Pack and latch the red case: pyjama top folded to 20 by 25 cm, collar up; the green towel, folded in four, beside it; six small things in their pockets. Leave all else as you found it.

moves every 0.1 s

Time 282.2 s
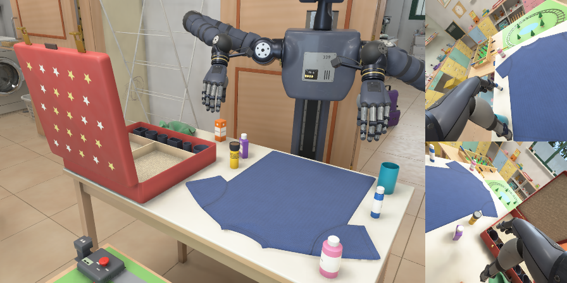C523 R505588548500600500476500403096t515488623i521606624m504606625r487607622l472604602e478525644 L605587481500600500524500597096t515512623i521394624m504394625r487393622l472396602e686567518

hold
B500500503
B501500511
B502500523
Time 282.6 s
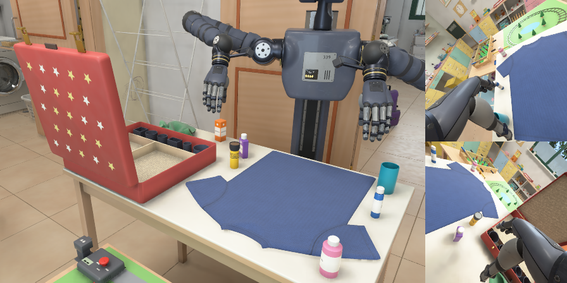C523 R506588545500600500478500402096t515488623i521606624m504606625r487607622l472604602e478525642 L608586480500600500522500598096t515512623i521394624m504394625r487393622l472396602e687567518

R501500499 L502500499 B502500535
B502500545
B503500554
R501499500 B504500561
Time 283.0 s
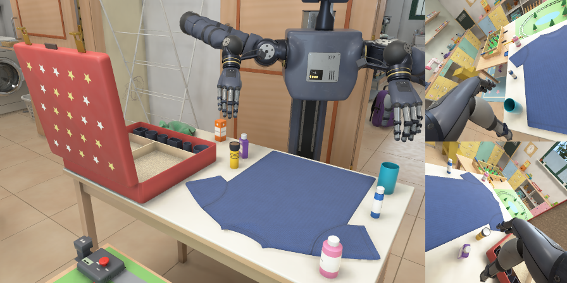C523 R519588530500600500492500400096t515488623i521606624m504606625r487607622l472604602e477525624 L629586480500600500508500600096t515512623i521394624m504394625r487393622l472396602e700567528

R501500499 L501500500 B504500568
R501500499 B505500573
B505500577
B505500579
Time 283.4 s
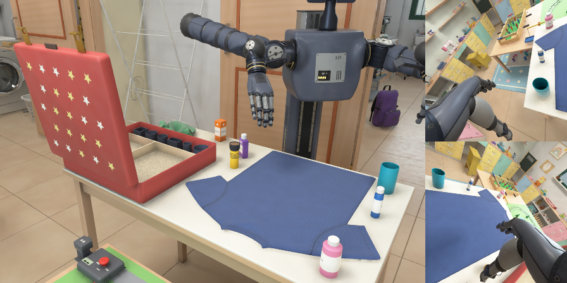C523 R543588509500600500514500401096t515488623i521606624m504606625r487607622l472604602e480525593 L661587485500600500486500599096t515512623i521394624m504394625r487393622l472396602e719567547

B505500579
L500500501 B505500578
B505500575
B504500570
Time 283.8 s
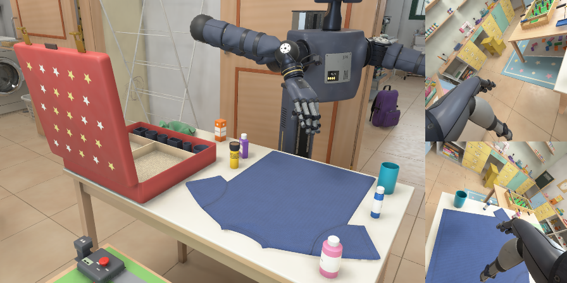C523 R571588495500600500537500407096t515488623i521606624m504606625r487607622l472604602e491525561 L692587499500600500463500593096t515512623i521394624m504394625r487393622l472396602e734567573

B504500563
B504500556
B503500547
L499500499 B502500537
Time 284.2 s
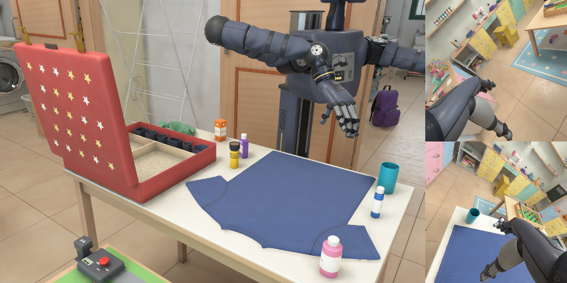C523 R593588489500600500551500414096t515488623i521606624m504606625r487607622l472604602e504525539 L711587512500600500449500586096t515512623i521394624m504394625r487393622l472396602e741567593

R499500501 B502500526
B501500515
R498500500 L499499499 B503500505
B512500500
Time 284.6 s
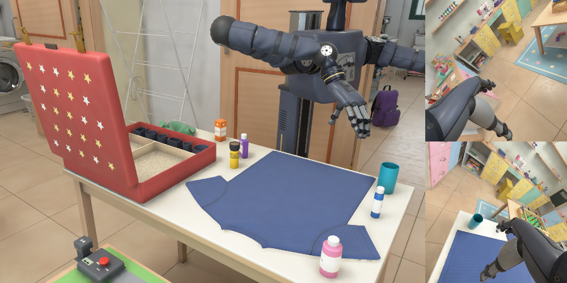C523 R597588487500600500554500416096t515488623i521606624m504606625r487607622l472604602e509525534 L715586515500600500446500584096t515512623i521394624m504394625r487393622l472396602e743567599

L499500499 B527500499
B541500500
B551500501
B557500501
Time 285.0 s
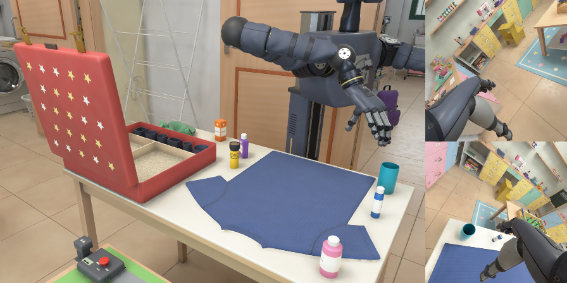C523 R608588471500600500554500416096t515488623i521606624m504606625r487607622l472604602e517525521 L725587498500600500446500584096t515512623i521394624m504394625r487393622l472396602e751567585

B557500501
B551500501
B541500501
B528500500
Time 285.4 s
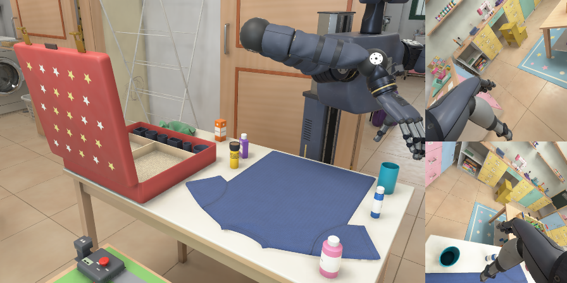C523 R619588454500600500554500416096t515488623i521606624m504606625r487607622l472604602e529525502 L736587481500600500446499584096t515512623i521394624m504394625r487393622l472396602e763567567

B513500500
B502500496
B499500489
B500500479
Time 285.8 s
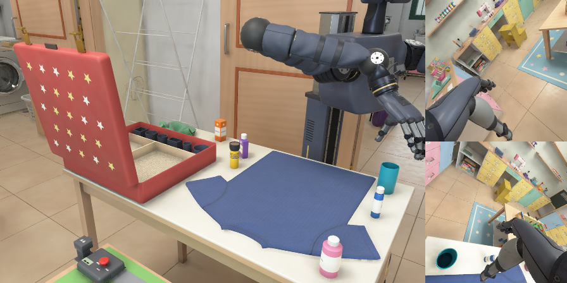C523 R617587454500600500553500415096t515488623i521606624m504606625r487607622l472604602e530525500 L735586479500600500447500585096t515512623i521394624m504394625r487393622l472396602e765567563

B501500471
R500501498 B501500464
L499500500 B502500457
B502500450
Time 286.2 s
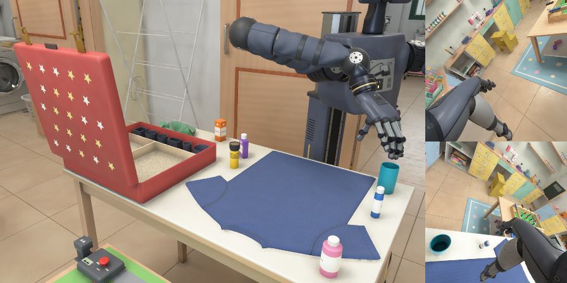C523 R603588455500600500543500410096t515488623i521606624m504606625r487607622l472604602e522525511 L722587467500600500457500590096t515512623i521394624m504394625r487393622l472396602e762567549

R499500500 B502500444
R499500500 L499500499 B502500438
B503500433
R499500501 B503500428
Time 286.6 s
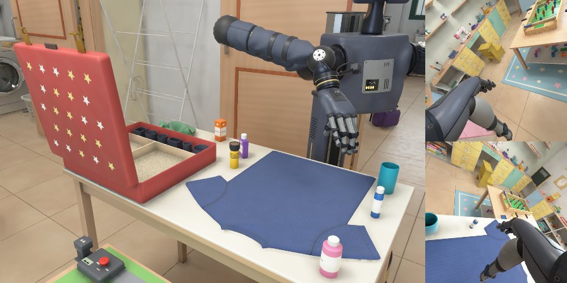C523 R579588463500600500525500403096t515488623i521606624m504606625r487607622l472604602e511524533 L699587451500600500475500597096t515512623i521394624m504394625r487393622l472396602e754567525

B503500424
B503500421
B503500419
L500500500 B503500418
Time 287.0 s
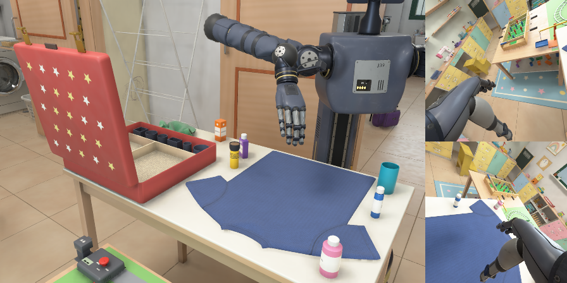C523 R552588479500600500501500400096t515488623i521606624m504606625r487607622l472604602e503524562 L666587439500600500499500600096t515512623i521394624m504394625r487393622l472396602e737567498

B504500417
B504500417
B503500418
B503500420
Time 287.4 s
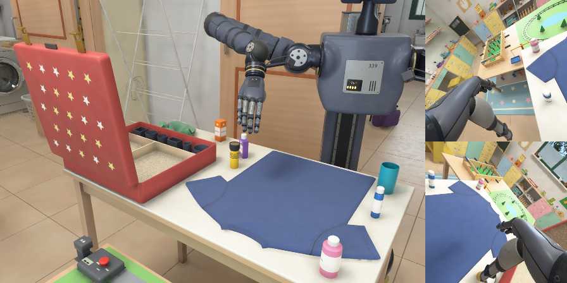C523 R529588501500600500476500403096t515488623i521606624m504606625r487607622l472604602e502524594 L629587434500600500524500597096t515512623i521394624m504394625r487393622l472396602e713567474

L500499501 B503500422
B503500426
B503500430
B503500436
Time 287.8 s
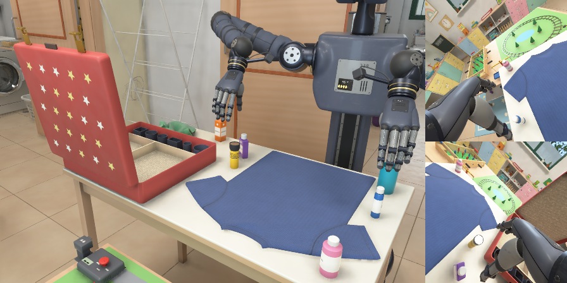C523 R514588525500600500455500410096t515488623i521606624m504606625r487607622l472604602e509524623 L597587438500600500545500589096t515512623i521394624m504394625r487393622l472396602e687567458

B502500441
L501500500 B502500447
B502500454
R501500499 B502500462
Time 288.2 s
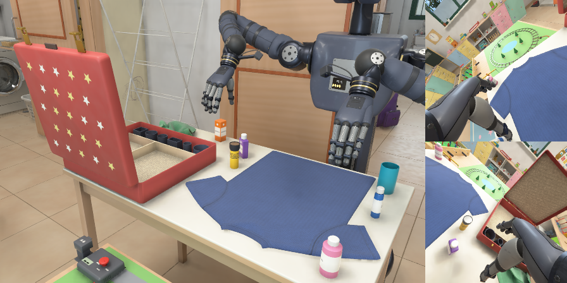C523 R507588544500600500442500418096t515488623i521606624m504606625r487607622l472604602e517524642 L576587445500600500558500582096t515512623i521394624m504394625r487393622l472396602e666567450

L501500499 B501500469
B501500477
B501500485
R500500499 L502500499 B500500493
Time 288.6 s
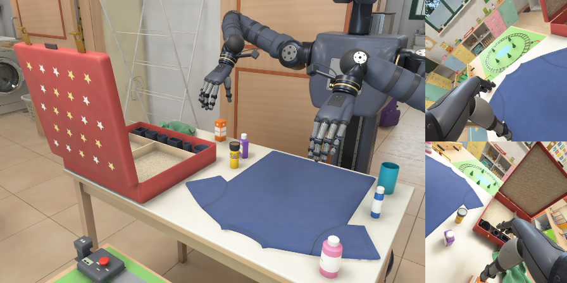C523 R505588551500600500437500422096t515488623i521606624m504606625r487607622l472604602e521525650 L567586448500600500563500578096t515512623i521394624m504394625r487393622l472396602e656567448

hold
hold
R501499500
hold
hold
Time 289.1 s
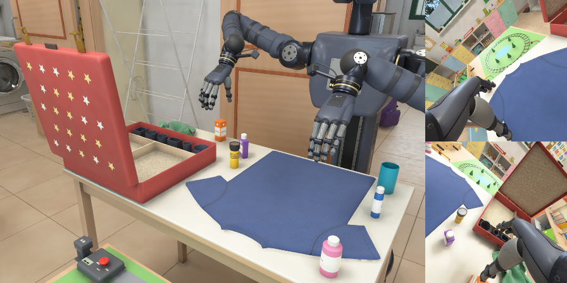C523 R505588551500600500437500422096t515488623i521606624m504606625r487607622l472604602e521525650 L568587448500600500563500578096t515512623i521394624m504394625r487393622l472396602e657567448

hold
Re496514503
Re491531504
Re490537504
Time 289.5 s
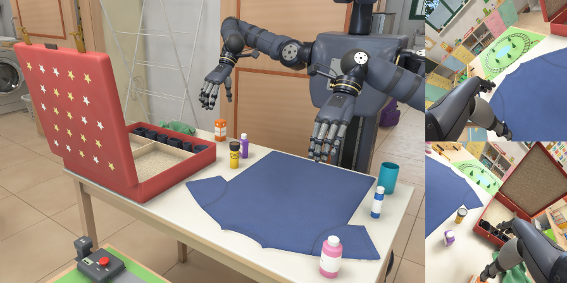C523 R505588551500600500437500422096t515488623i521606624m504606625r487607622l472604602e520531651 L568587448500600500563500578096t515512623i521394624m504394625r487393622l472396602e657567448

Re492532503
Re493528500
Re494524499
Re496518499
